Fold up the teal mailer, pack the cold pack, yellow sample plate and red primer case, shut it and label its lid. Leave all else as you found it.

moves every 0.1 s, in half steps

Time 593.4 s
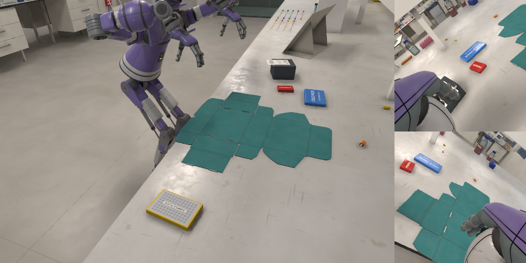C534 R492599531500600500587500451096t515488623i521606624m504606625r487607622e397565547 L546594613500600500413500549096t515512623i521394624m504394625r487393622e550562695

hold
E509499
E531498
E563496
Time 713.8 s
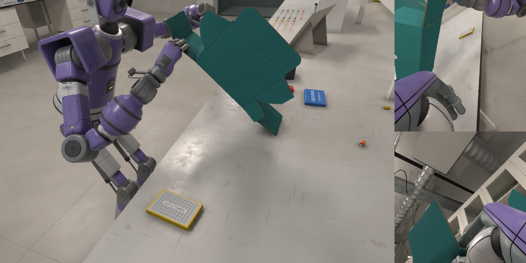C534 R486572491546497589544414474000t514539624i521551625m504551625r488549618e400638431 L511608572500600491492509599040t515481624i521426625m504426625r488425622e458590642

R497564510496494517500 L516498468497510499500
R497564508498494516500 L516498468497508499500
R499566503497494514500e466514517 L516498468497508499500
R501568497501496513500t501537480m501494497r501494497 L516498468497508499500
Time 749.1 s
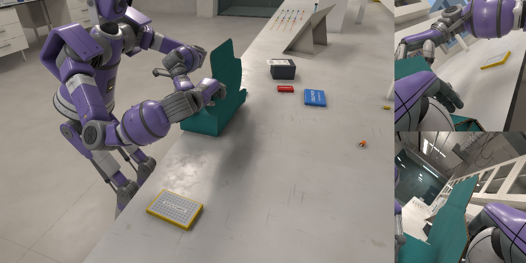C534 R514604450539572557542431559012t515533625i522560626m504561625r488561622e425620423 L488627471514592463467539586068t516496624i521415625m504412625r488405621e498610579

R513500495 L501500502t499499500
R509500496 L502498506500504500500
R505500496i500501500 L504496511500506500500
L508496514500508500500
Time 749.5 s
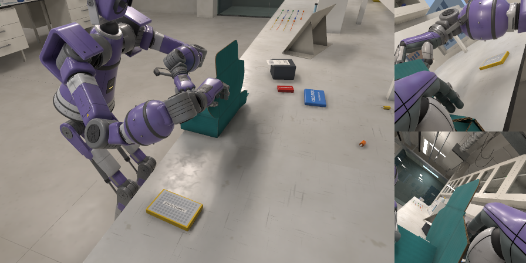C534 R516604449539572557542431559012t515533624i521559625m504561625r488561622e427619423 L489626472513592463469539587067t515495624i521415625m504412625r487405621e498609581

L508496514500508500500
Rt500504499i499498500m500499500 L505498513500508500500t500498500i500501500m500502500
Rt501506498i499497499 L504504511500506500500
Rt500505499 L502510506
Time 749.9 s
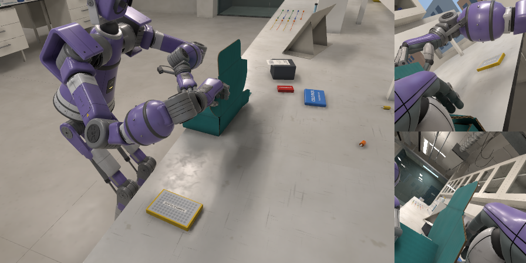C534 R516604449539572557542431559008t515536623i521559625m504560625r488561622e427619423 L490626475512592462474539588066t515495624i521415625m504413625r487405621e498607586

Rt500502500i500499500 L501516502
L500518500
L500514500501500502500
Rm500499500 Lt499498500i500501500m500501500r500502501
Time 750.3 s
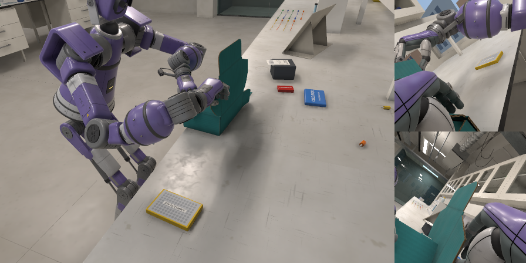C534 R516604449539572557542431559006t515538623i521558625m504560625r488561622e427619423 L490629475511592462474539588065t516494624i521415625m504414625r487405621e498609587

Rt500495501i500503500m500501500
hold
Lr500501500
Ri500501501
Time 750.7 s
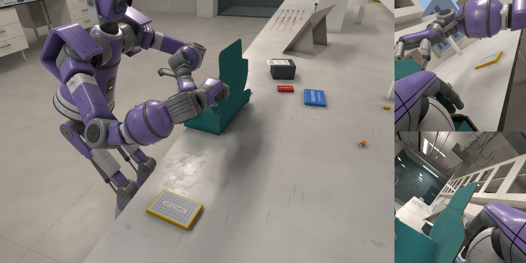C534 R516604449539572557542431559012t515533624i521561625m504561625r488561622e427619423 L490629475511592463474539588063t515494624i521416625m504414625r488405621e498609587

hold
L503498501500502500500t500501501i500498501m500498501r500499500
L503492501497504499500t500508501i500490501m500491501r500496501
L503488501496506500500t500515500i500485500m500483500r500491500
L503486501496506500500t500516498i500485499m500482499
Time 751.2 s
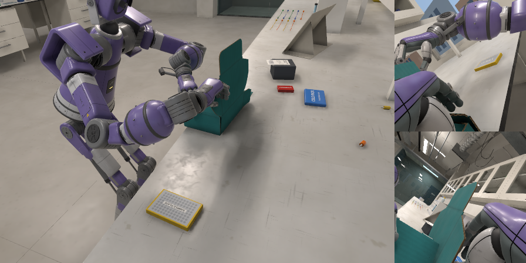C534 R516604449539572557542431559012t515533624i521561626m504561625r488561622e427619423 L490628475510592461476540588080t516501625i521407626m504406626r488400622e498608588

L505486502495506498500t499511498i500489498r500493500
L503486503495506498500i500492498r500496500
L501486504496506500500
L500486506494506500500
